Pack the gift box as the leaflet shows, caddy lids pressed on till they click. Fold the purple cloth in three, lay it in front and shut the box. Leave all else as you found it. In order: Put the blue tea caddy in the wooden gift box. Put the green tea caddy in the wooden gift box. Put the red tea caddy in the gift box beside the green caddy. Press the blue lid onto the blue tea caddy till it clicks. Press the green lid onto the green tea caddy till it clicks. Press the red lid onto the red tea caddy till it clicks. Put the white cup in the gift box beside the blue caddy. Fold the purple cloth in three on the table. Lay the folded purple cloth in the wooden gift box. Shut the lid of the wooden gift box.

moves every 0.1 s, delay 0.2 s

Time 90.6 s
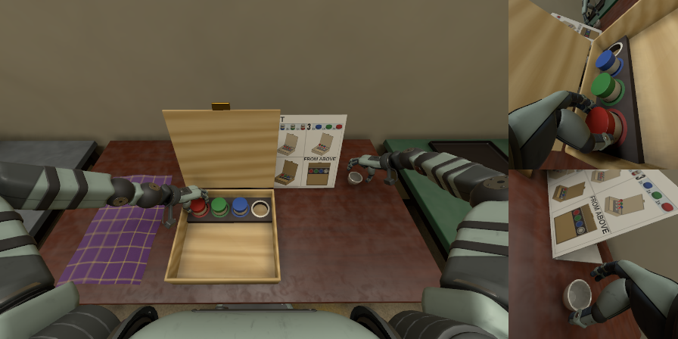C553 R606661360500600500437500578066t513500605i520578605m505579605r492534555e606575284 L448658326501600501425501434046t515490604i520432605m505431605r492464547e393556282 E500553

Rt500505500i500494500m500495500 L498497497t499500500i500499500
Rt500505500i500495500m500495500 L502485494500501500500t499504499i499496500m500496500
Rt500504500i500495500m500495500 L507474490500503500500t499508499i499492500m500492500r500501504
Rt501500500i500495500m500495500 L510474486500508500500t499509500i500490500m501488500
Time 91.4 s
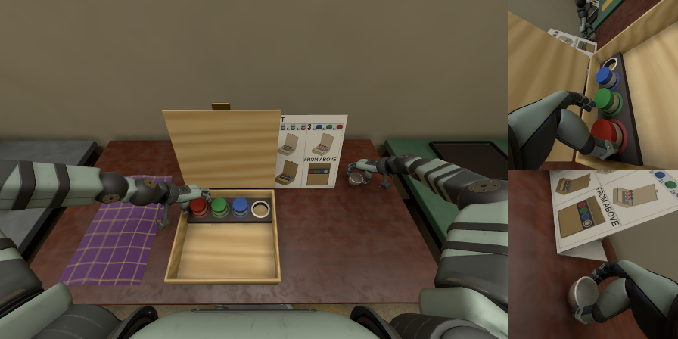C553 R606666359500600500437500578049t513506604i520568605m505568605r492534555e606579285 L452648320500600501418500443070t513501604i520419605m505417605r492465551e392548277 E500553

Rm500492499r500500497 L520490474500516500500m500503500r500501502
Rt501518497i499490499m500490498 L519492475500514500500
Ri499489499r500500498 L516494479500511500500
Rr500500498 L511496485500507499500
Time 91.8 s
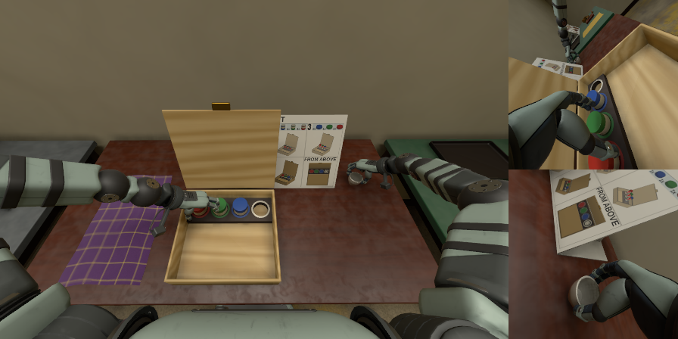C553 R606666359500600500437500578046t513510604i520568605m505569605r492534553e606579284 L460643310500600500406500466073t512504604i519418605m505416605r492466555e395544277 E500553

Ri499490499r500500498 L506497491500505499500
L502499495
Rr500501498
hold
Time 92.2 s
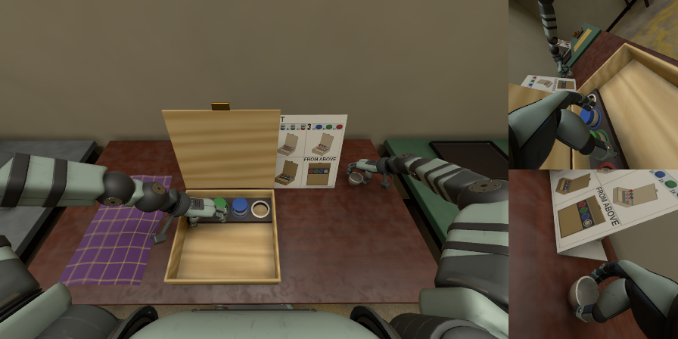C553 R606666359500600500437500578045t513509604i520567605m505568605r492534551e606579284 L465641303500600500402500478073t512503604i519418605m505418605r492467555e397542278 E500553

hold
R494484492r500501498
R488470485
R479467476501499501500e517466476
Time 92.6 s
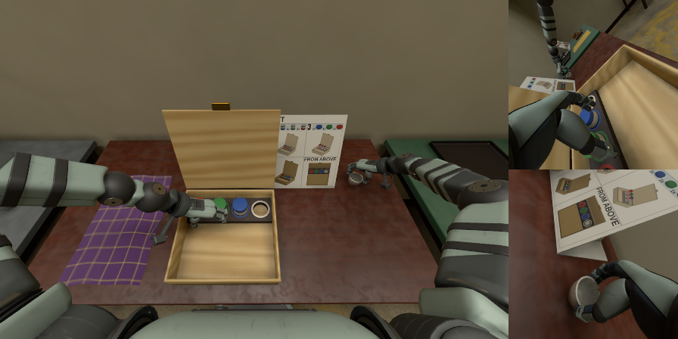C553 R606666359500600500437500578045t513509604i520567605m505568605r492535549e606579284 L465641303500600500402500478073t512503604i519418605m505418605r492467555e397542278 E500553

R470472469501498501500e517472473 L499499498
R463477470e513477475
R458482474500498500500
R455486478
